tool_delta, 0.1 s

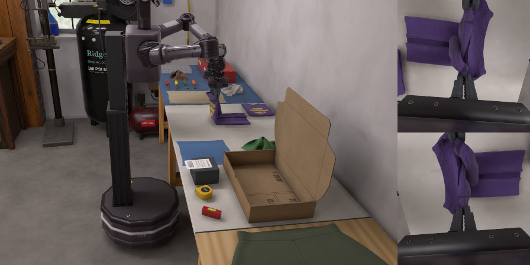R 134 723 1984, -2 99 10, 98 0 18, 3. L 111 723 2117, 2 99 -11, -99 0 -16, 3. Base. Camera 902, 2 43 90, 100 -4 0

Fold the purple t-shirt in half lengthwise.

R501494491500500500498 L501506491500500500499 B500500500
